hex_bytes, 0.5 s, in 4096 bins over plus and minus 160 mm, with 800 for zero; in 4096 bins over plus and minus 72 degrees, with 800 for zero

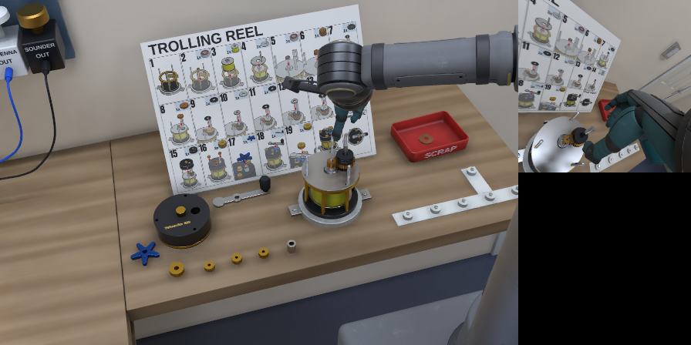R 112 645 758, -8 100 4, 50 0 87, 47, tips 14 3 102, 14 81 104, 4 45 89. Base. Camera 1658, -4 70 71, 100 6 0

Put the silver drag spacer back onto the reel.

8008008008008008000007F67CC7FA8308227FE80C904827800800800
